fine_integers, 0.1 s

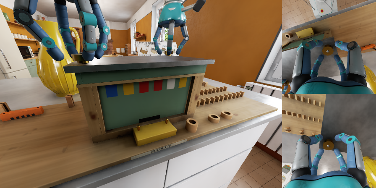R 509 -237 202, -1 0 -100, 50 86 0, 46, tips 0 -30 124, 29 0 123, 0 29 123, -30 0 123. L 369 16 204, -1 1 -100, -51 86 1, 46, tips 0 29 123, 31 0 123, 0 -30 123, -29 0 123. Base. Head -17 24. Camera 165 -27 208, 87 -27 -41, -30 -96 0
50857,-23687,20175,-8176,-30209,13,4593,0,-3014,12362,2885,0,12291,0,2919,12318,-2967,0,12300,36914,1647,20359,8361,-30198,-121,4558,0,2940,12346,3054,0,12307,0,-2958,12299,-2920,0,12291,0,0,0,-3001,4194

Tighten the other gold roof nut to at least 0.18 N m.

50913,-23735,20159,-5837,-30791,32,4600,0,-3076,12359,2923,0,12287,0,2953,12313,-3005,0,12296,36828,1658,20315,10628,-29539,-44,4565,0,2916,12336,2944,0,12289,0,-2980,12295,-2972,0,12316,-12,-3,5,-2980,4189
